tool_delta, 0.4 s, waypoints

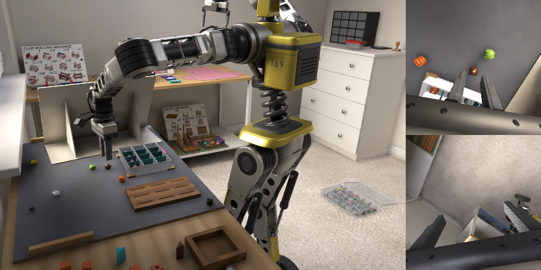R 58 129 1805, -10 99 11, 94 13 -31, 110. L -319 487 1033, -2 100 -1, -59 0 81, 28. Base. Camera 551, 0 37 93, 100 -1 0

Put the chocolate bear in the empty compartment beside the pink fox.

R500500500 L499501531500498493500 B500500500
